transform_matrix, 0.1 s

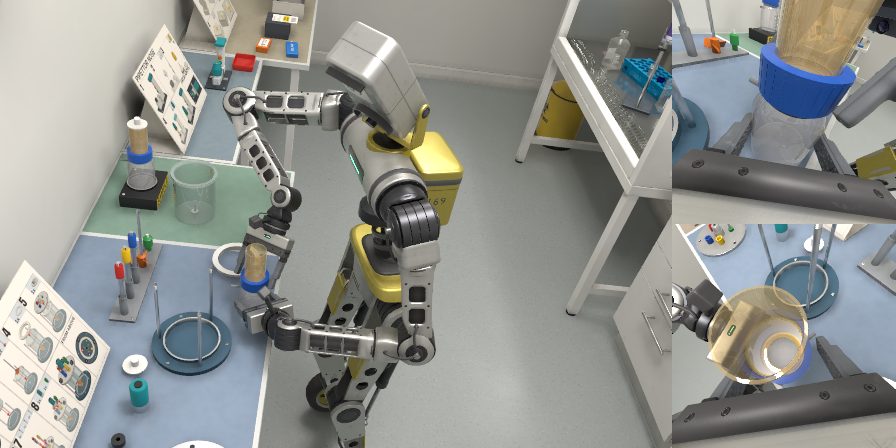R 329 13 914, 41 46 -78, 75 -66 1, 86. L 329 19 836, 22 -90 -36, -97 -24 0, 79. Base. Camera 554 1146 2048, -27 -73 -63, -96 25 12
right matrix: 0.512 0.754 0.411 0.329 0.594 -0.657 0.465 0.013 0.621 0.006 -0.784 0.914; gripper: 0.086
left matrix: 0.088 -0.971 0.220 0.329 -0.353 -0.237 -0.905 0.019 0.931 0.002 -0.364 0.836; gripper: 0.079
base: 0.000 0.000 0.000

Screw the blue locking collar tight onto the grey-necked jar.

right matrix: 0.286 0.932 0.223 0.329 0.734 -0.363 0.574 0.013 0.616 -0.001 -0.788 0.914
left matrix: 0.092 -0.971 0.221 0.329 -0.360 -0.239 -0.902 0.019 0.928 0.003 -0.371 0.835; gripper: 0.071
